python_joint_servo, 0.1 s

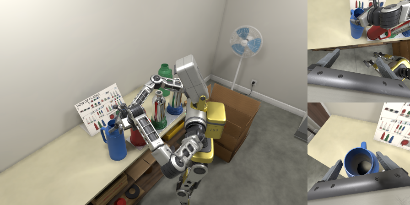R joints 103 -1 -105 74 -118 66 82, 591 79 1096, 69 5 -72, 7 -100 -1, 102. L joints 138 64 -103 105 -59 89 -5, 405 245 1279, 27 -32 -91, -77 -64 0, 110. Torso joints 482. Base. Camera 146 980 2106, 13 -75 -64, -98 -18 0
right.servo_j([1.794, -0.022, -1.841, 1.296, -2.053, 1.160, 1.434])
right.gripper.move(0.102)
left.servo_j([2.407, 1.119, -1.790, 1.829, -1.024, 1.557, -0.086])
left.gripper.move(0.110)
torso.move(0.482)
base.move(0.000, 0.000, 0.000)

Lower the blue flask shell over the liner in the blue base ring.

right.gripper.move(0.062)
